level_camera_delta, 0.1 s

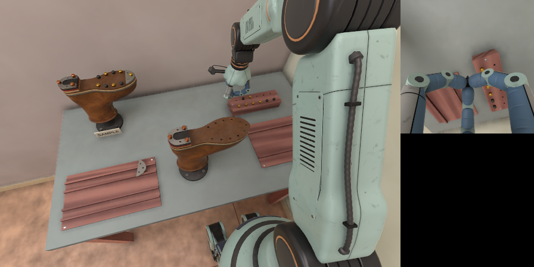R 129 586 519, 0 100 1, 60 0 80, 6, tips 0 -10 132, 11 5 132, -9 6 132. Base. Head -14 60. Camera 747, 0 86 50, 100 0 0

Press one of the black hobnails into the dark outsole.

R482464465499493500516t500523478i469484463m528482464 B500500500
